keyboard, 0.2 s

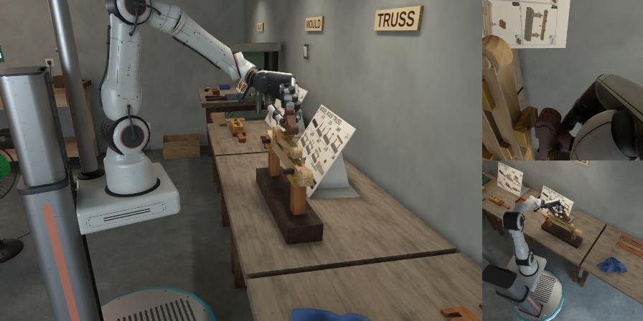R 146 265 1055, 13 50 -86, 99 -2 14, 9, tips 22 45 176, 22 87 178, 10 64 89, -14 61 79, -31 60 72. Base. Camera 592, -1 36 93, 100 2 0

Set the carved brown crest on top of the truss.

> a2 f5 w1 q1 x9
